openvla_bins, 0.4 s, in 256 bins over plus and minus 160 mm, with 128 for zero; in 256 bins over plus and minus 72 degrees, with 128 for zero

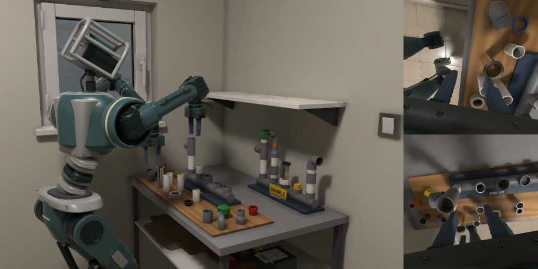R -33 -10 1807, 0 98 18, 58 15 -80, 47. L -232 124 1778, -1 99 17, 92 -6 39, 47. Base. Camera 568, 1 -99 -17

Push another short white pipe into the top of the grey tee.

153 171 67 128 100 124 110 176 113 187 128 128 128 110 128 128 128
